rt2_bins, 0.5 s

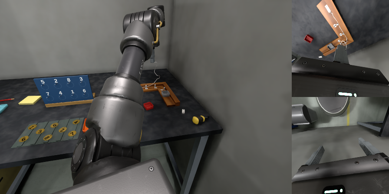R 385 34 287, 0 0 -100, 0 100 0, 110. L 390 793 189, 11 -7 -99, 82 57 6, 0. Camera 82 84 419, 30 80 -53, 94 -35 0

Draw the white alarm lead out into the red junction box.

0 128 128 128 128 128 128 0 94 132 206 122 129 186 255
